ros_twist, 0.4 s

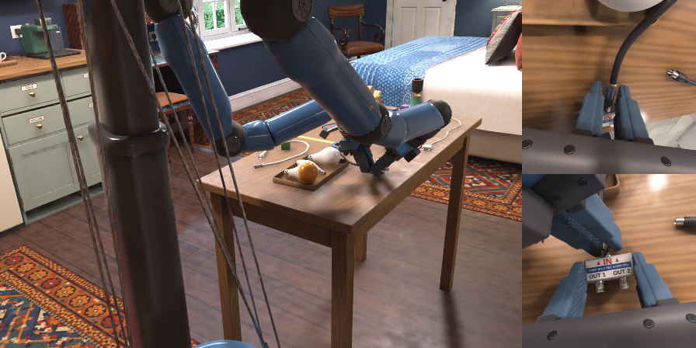R 597 35 32, -21 61 -77, 94 33 0, 54. L 582 74 25, 41 -7 -91, 88 30 37, 18. Base. Camera -383 -887 559, 49 78 -38, 84 -55 -5

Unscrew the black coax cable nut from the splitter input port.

right_twist: {linear: {x: 0.000, y: 0.000, z: 0.000}, angular: {x: 0.00, y: 0.00, z: 0.00}}
right_gripper: {position: 0.044}
left_twist: {linear: {x: -0.001, y: 0.000, z: 0.000}, angular: {x: 0.01, y: -0.05, z: 0.00}}
left_gripper: {position: 0.007}
cmd_vel: {linear: {x: 0.000, y: 0.000}, angular: {z: 0.000}}
